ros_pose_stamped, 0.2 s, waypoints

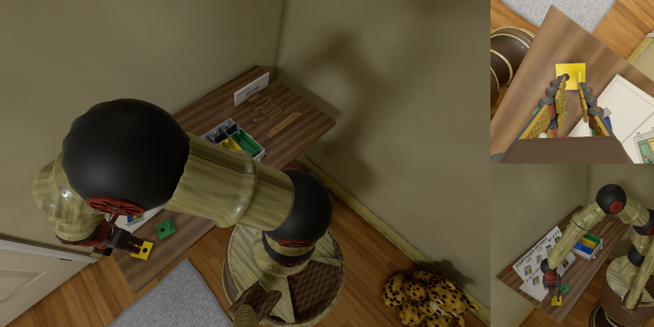R 362 352 79, -1 -1 -100, 80 60 -1, 20. Base. Camera 24 152 860, 37 -33 -87, -66 -75 0
pose: {position: {x: 0.3616, y: 0.3525, z: 0.0791}, orientation: {x: -0.447, y: -0.895, z: 0.005, w: 0.001}}
gripper: {position: 0.0200}
base: {forward: 0.0000, left: 0.0000, turn_left: 0.000}

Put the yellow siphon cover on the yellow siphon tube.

pose: {position: {x: 0.3678, y: 0.3595, z: 0.0593}, orientation: {x: -0.451, y: -0.892, z: 0.006, w: 0.001}}
base: {forward: 0.0001, left: 0.0004, turn_left: -0.001}
